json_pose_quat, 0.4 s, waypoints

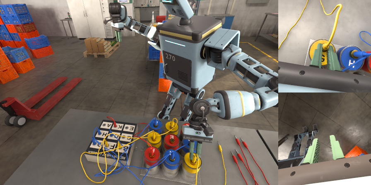R 327 -388 437, 0 0 -100, 0 -100 0, 26. L 476 480 153, 42 39 -82, 70 -72 2, 12. Base. Camera 820 614 710, -44 -68 -58, -82 57 -4
{"right": {"position": [0.327, -0.388, 0.437], "rotation": [0.002, -1.000, 0.001, -0.001], "gripper": 0.026}, "left": {"position": [0.476, 0.480, 0.153], "rotation": [0.104, -0.884, -0.360, -0.279], "gripper": 0.012}, "base": [0.000, 0.000, 0.000]}

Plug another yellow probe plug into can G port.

{"right": {"position": [0.329, -0.387, 0.438], "rotation": [0.004, -1.000, 0.000, -0.002]}, "left": {"position": [0.475, 0.480, 0.149], "rotation": [0.103, -0.888, -0.360, -0.268], "gripper": 0.026}, "base": [0.000, 0.000, -0.001]}
